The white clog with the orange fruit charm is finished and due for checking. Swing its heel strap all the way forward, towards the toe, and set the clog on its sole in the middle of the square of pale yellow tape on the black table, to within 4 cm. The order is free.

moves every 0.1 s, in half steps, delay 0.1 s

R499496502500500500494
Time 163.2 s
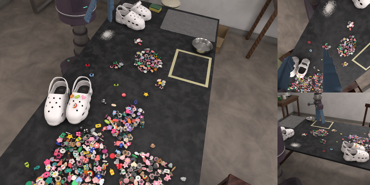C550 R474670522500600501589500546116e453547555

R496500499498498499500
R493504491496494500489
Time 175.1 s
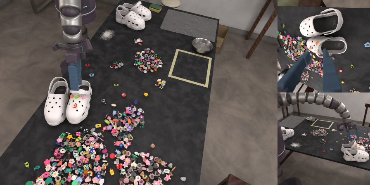C550 R441709432504595468503532595054e432603508

R499506470495502491500
R500502472
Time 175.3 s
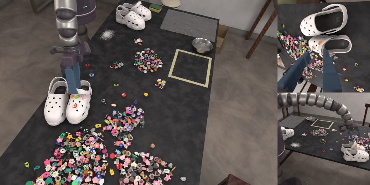C550 R441710428508594467507532594054e429608506

R501504475
R499512480
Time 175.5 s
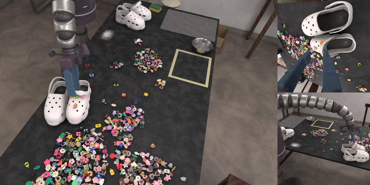C550 R441710424509593466508534594054e428612505

R499508482
R500510494
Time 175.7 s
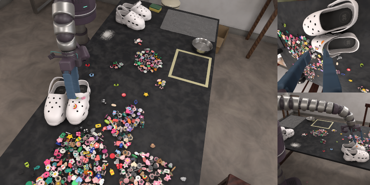C550 R441711422509593466508534594054e428617504

R501510498500500500500
R500508500
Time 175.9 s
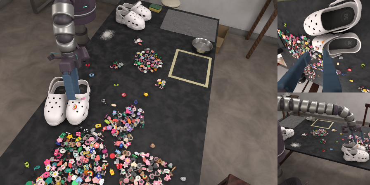C550 R441712421510593465507534594054e427620504

hold
hold
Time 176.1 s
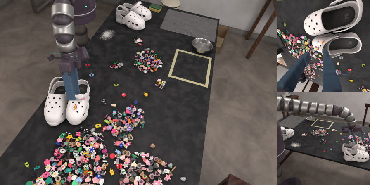C550 R441712420510593465507534594054e427621504

hold
hold
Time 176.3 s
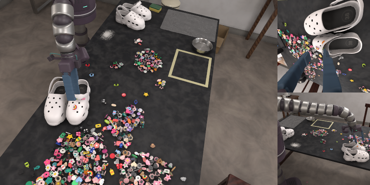C550 R441712420510593465508534594054e427621504

hold
R500504506
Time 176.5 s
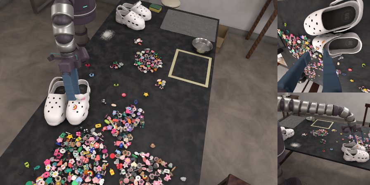C550 R441712420510593465508534594054e427621504

R499500508
R497492512
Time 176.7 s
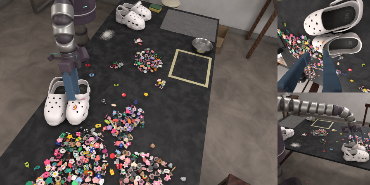C550 R441712420510593465508534594054e427621504

R500480517501500503500
R500470528501498507500
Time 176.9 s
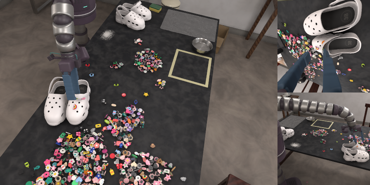C550 R441711421510593465508534594054e427618504

R501468539504494512500
R500470548507490520500
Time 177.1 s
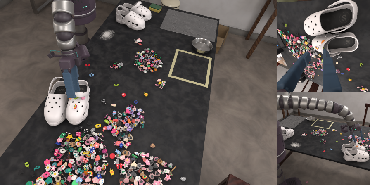C550 R440709423509593465506534594054e428611505

R501480552509488525497e547470517
R499490556512486530500e556484516
